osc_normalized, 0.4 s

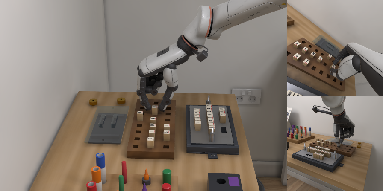R 440 -489 52, 5 -3 -100, 93 -37 5, 7, tips 22 46 177, 22 87 178, 9 62 106, -14 57 94, -31 55 84. Base. Camera 782 586 642, -25 -86 -44, -96 28 -2

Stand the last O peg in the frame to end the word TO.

[-0.001, 0.001, -0.004, 0.000, 0.000, 0.000, 0.91, -0.003, 0.013, 0.000, 0.001, -0.020, 0.000, 0.000, 0.000, 0.000, 0.000, 0.000, 0.000, 0.000, 0.000, 0.000, 0.000, 0.000, 0.000]
